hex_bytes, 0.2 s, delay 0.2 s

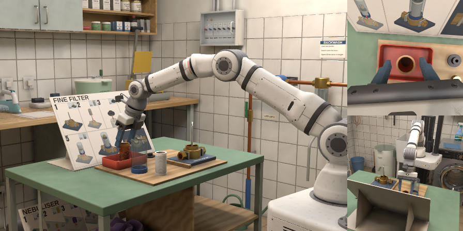R -188 343 1619, -31 93 22, 56 -1 83, 60. Camera 441, 0 15 99, 100 0 0

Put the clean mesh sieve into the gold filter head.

60D7B56207FF7DC7E1739
